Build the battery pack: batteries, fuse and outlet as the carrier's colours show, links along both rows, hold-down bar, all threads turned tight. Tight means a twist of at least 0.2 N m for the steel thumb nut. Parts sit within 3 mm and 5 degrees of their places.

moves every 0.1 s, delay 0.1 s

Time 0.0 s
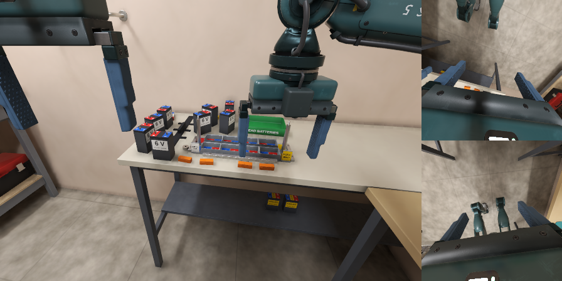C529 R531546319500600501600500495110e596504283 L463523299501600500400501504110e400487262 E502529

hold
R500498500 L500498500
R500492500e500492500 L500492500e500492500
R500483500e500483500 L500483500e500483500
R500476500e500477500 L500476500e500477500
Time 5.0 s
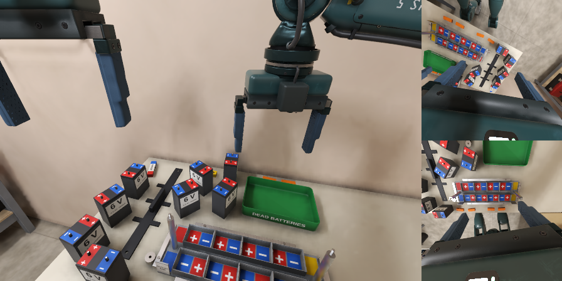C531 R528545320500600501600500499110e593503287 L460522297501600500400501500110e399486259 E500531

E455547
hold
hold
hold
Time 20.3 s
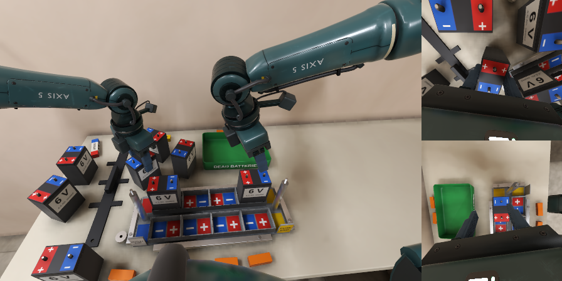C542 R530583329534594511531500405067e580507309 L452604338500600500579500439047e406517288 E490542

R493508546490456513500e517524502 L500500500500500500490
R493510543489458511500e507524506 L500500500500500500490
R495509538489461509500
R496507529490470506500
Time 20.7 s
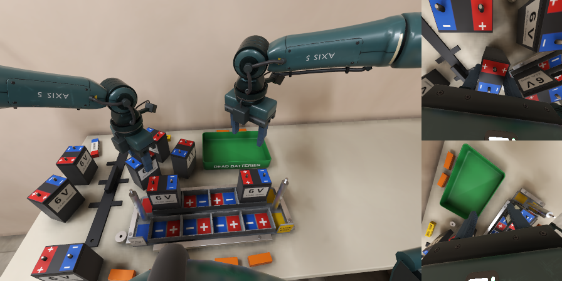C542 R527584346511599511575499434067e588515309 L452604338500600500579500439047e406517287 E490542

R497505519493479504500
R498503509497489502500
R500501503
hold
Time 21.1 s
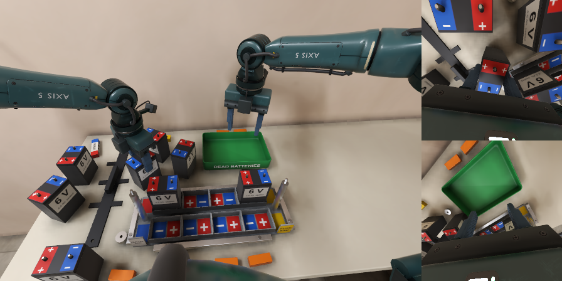C542 R526587357500600500595500468067e585521312 L452604338500600500579500439047e406517287 E490542

hold
L500486500
L500470500e499483493
L502449500501501500500e499474489
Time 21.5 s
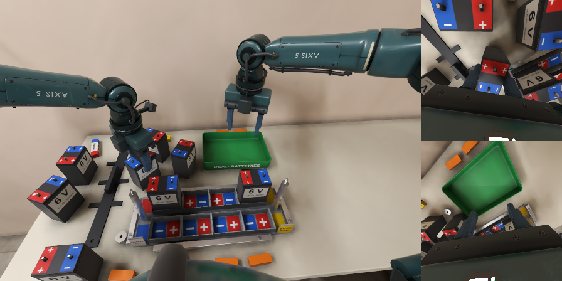C542 R526587357500600500595500468067e585521312 L452601337500600499579500439047e406517287 E490542

L505437496501503500500e499471486
L515438486500509500500e501471486
L526447475500515500500e505474488
L538464464500522500500e508479492
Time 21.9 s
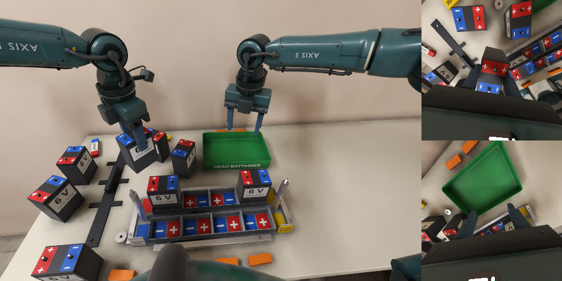C542 R526587357500600500595500468067e585521312 L456578334500600500573500432047e406506282 E490542

L546478458500527500500e512484497
L549489454499529500500e517488502
L550493454500529500500e521490505
L548502455500528500500e525494509
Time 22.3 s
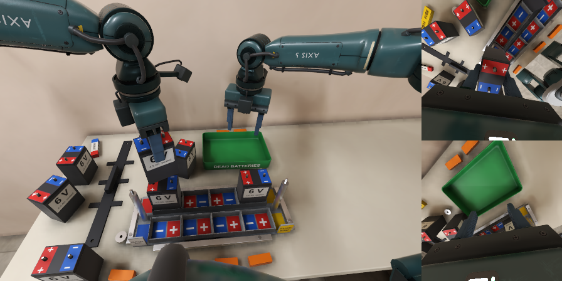C542 R526587357500600500595500468067e585521312 L475570317500600500543500410047e411499280 E490542

L545513458499526500500e528499512
L533531469499520500500e526508516
L521544481499512500500e522515518
L509542492500505499500e514516514
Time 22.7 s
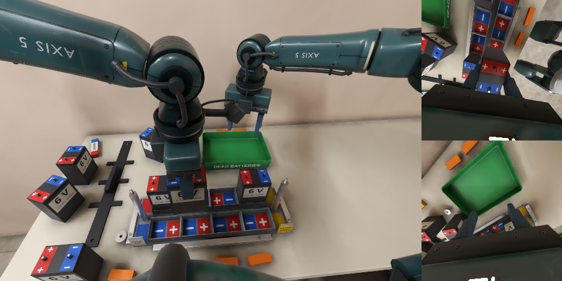C542 R526587357500600500595500468067e585521312 L491579302499600500511500401047e421498285 E490542

L503530497e508513509
L500514500500500500500e503508505
Le502502502
hold
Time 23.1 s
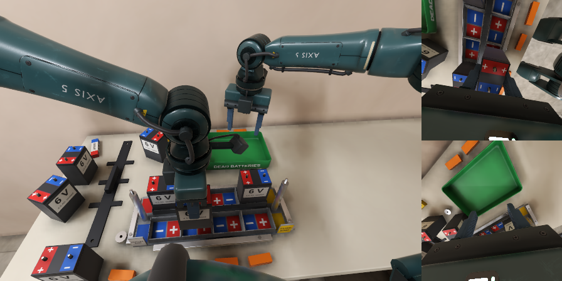C542 R526587357500600500595500468067e585521312 L493590300499600499508499400047e426504289 E490542

hold
R492498498 L501507500
R484497497 L501516501500500499500
R479498496 L501520501
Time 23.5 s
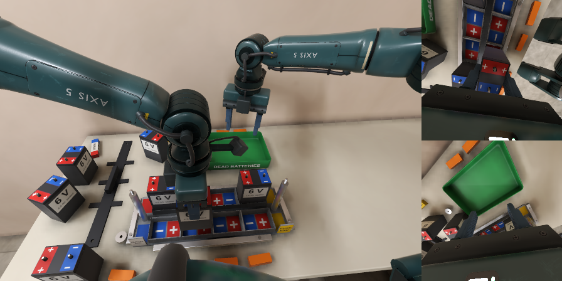C542 R524587357500600500595500468067e584521313 L493593300499600499508499400047e426504290 E490542

R479499495 L500519500
R478499495 L501517499
R479500496 L500514500
R479501496 L500508500
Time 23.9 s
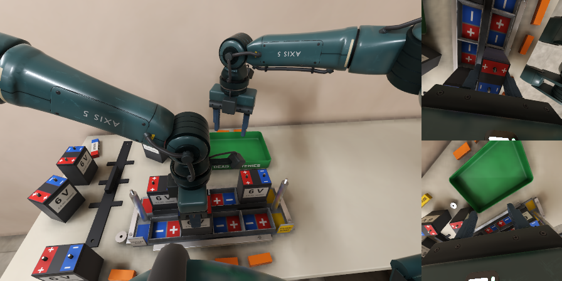C542 R515586355500600500595500468067e578521315 L493601300500600499508499400047e428509293 E490542

R477501495
R470500494e475497504 L500499500
R462501493
R452501491
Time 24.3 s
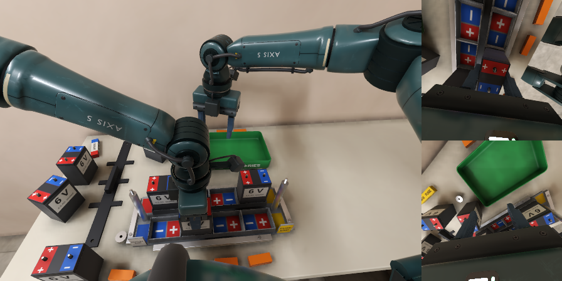C542 R504586353500600500595500468067e570520317 L493602300500600499508499400047e428510293 E490542

R447502489499500500500
R455501491
R468501494
R485501497
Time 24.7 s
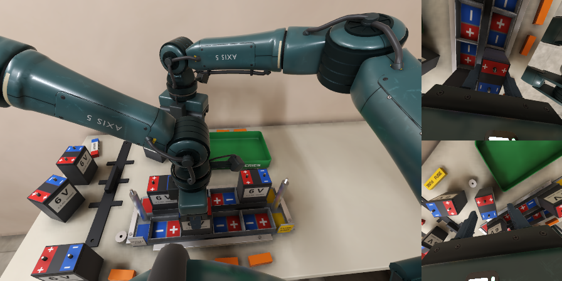C542 R485587350501600499595499468067e553522318 L493602300500600499508499400047e428510293 E490542

hold
R500500500
hold
R500501500 L500501500500500500510
R500509501
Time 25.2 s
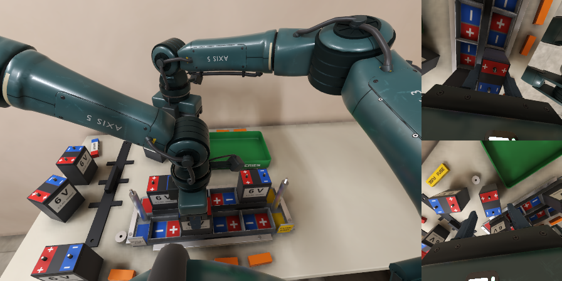C542 R482587349500600500595499468067e549522318 L493602300500600499508499400047e428510293 E490542

R500520501
R500527501501501501500 L500499500
R500529500 L500496500
R500525500 L500485500
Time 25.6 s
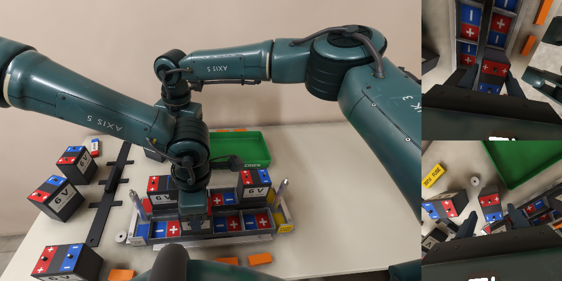C542 R482594350500600500595500468067e549526318 L493602301500600499508499400057e428510293 E490542

R500520500500500500460 L497471499500500499500e491483490
R500511500500500500460 L488458496500500497500
R500505499500500500460 L475453492500500495510
R499501500500500500460 L458467488501500492500
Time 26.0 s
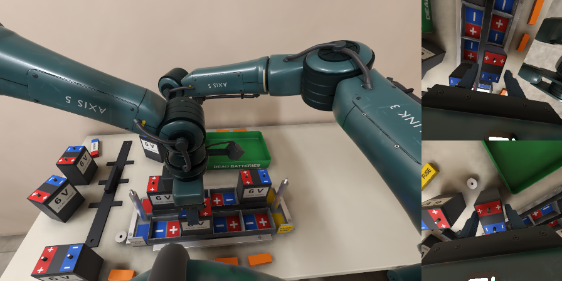C542 R482602350500600500595501467052e549530319 L491592300502600500508499400057e423504289 E490542

R499501500500500500490 L445485484501500489500
R500501500500500500490 L439500481501500487500e418521445
R500501500500500500490 L438505480501500487500e421531433
L441507478501500487500e432539424
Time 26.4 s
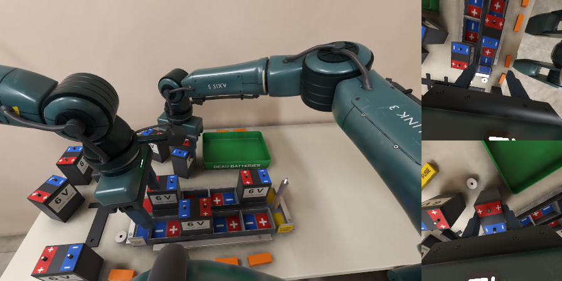C542 R482602350500600501595500468047e549530319 L470583294517599501508500400067e393506271 E490542

L444507478500500488500e445541417
L445506476500500489500e459548411
L449505475501500489500e475554410
L459505476501500491500
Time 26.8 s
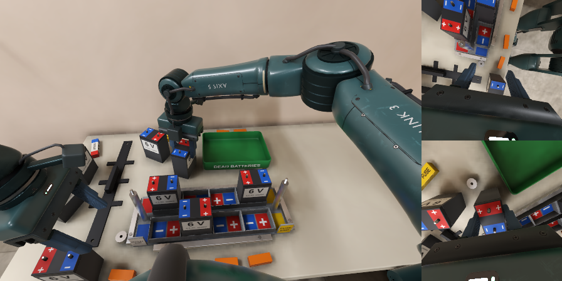C542 R482603350500600500595500468047e549530319 L447585285534594503509500400067e369523238 E490542

L472504481500500494500
L484503489
L493501496499500499500
hold
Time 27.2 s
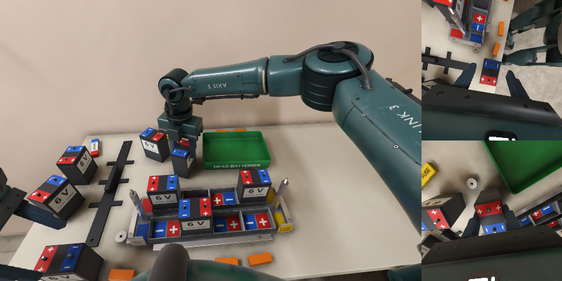C542 R482602350500600500595500468047e549530319 L434587277544590504509500400067e367540213 E490542

hold
R500488500e500490499 L499510501500501501500
R500474499 L499521501
R503459496500503500500 L500527500
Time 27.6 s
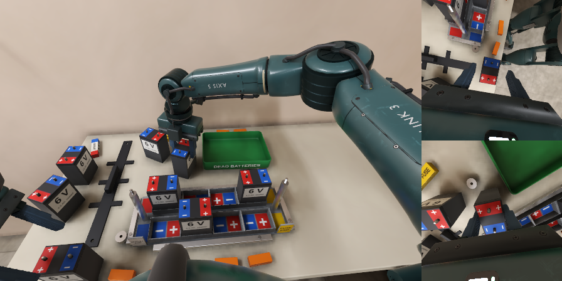C542 R482602349500600500595500468047e549529319 L433588277544590504508500400067e367540213 E490542

R508455488500508500500 L500528499
R517460477500517500500 L500525499500500501500
R525469465500525500500 L500519500500500501460
R531474457500531500500 L500511500500500500460
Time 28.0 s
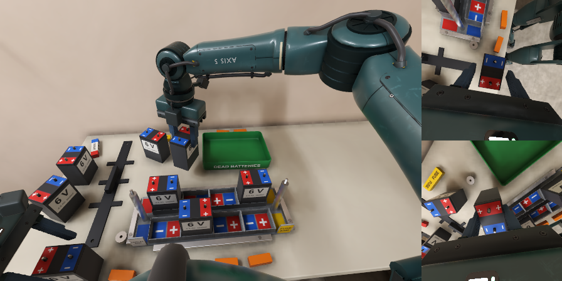C542 R486586344500600500590500456047e555519317 L433600277543590503508500400067e367540214 E490542

R533474452500534500500e540470485 L500505500500500500460
R535473450499536499500e539469481 L500501499500500500460
R535473450499537499500e538470478 L500500500500500500460
R534475452500536500500e537474476 L500500500500500500490
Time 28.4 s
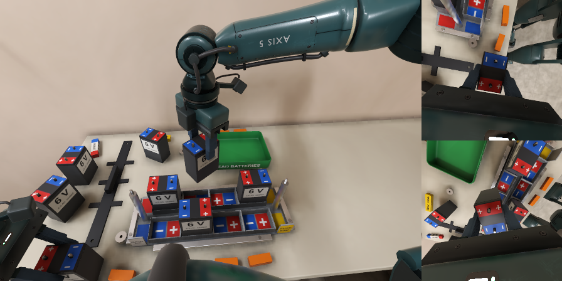C542 R499576325499600500560501420047e571507312 L433602277543590503508500400047e367540215 E490542

R533478454500534500500e535477474 L500500500500500500490
R527491462500528500500e527487480 L500500499500500500490
R520509472500521500500e517495488
R510529484500512500500e504505501
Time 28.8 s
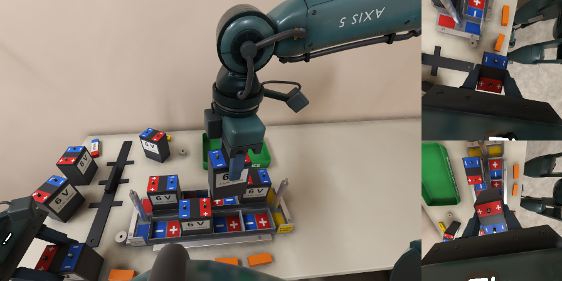C542 R512569307499600501517501402047e585499302 L433603277543590503507500400047e366540215 E490542

R504540494e494512510 L500500500
R500537499e491513512
R500526500e493510509
R500511499e496505504
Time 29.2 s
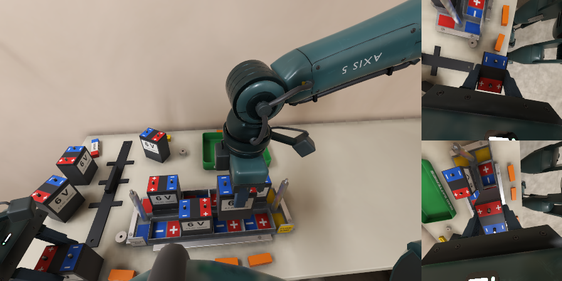C542 R514584303499600501507501400047e585502305 L433602277543590503507500400047e367540215 E490542

R500502499e499501501
Re500500499
hold
R499499500
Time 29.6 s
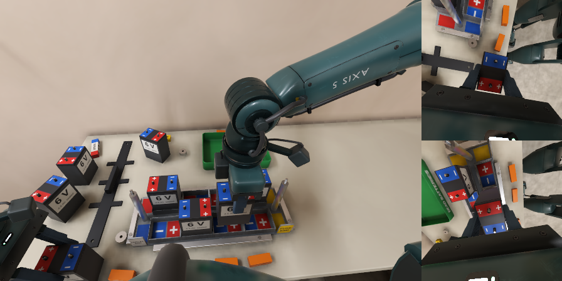C542 R514587302499600501507501400047e584504306 L433603277543590503507500400047e367540215 E490542

R496505501
R493512501500499501500
R495516500
R498516500
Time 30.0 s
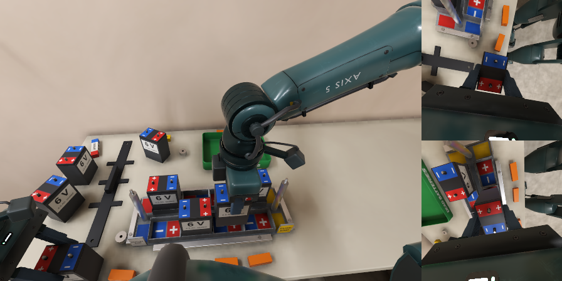C542 R513590303499600501508501400047e582505307 L433602277543590503507500400047e367540215 E490542

R500517499
R500517500
R500515499
R499512500500500500500
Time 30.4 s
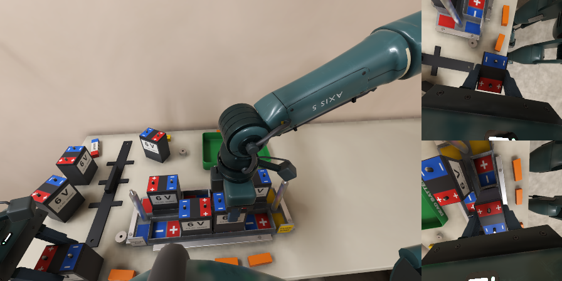C542 R512598303499600500508500400047e580509310 L433602277543590503507500400047e367540215 E490542

R499506500
hold
hold
R500501500500500500510 L500486499
